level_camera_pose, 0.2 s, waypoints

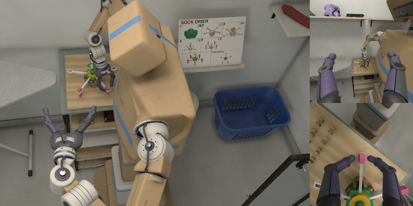R -118 1461 1105, 21 95 -22, -70 -1 -71, 30, tips 0 -23 146, 0 23 147. L -182 896 576, -7 7 100, 100 -6 7, 126, tips 0 75 146, 0 -74 147. Base. Camera 1567, 8 82 57, 100 -9 0
R471865526521595478430499429030t500500500i500500500 L454724394493507600600494507126t500500500i500500500 B500500500

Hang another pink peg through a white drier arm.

R471863526521595478430499429031t500499500
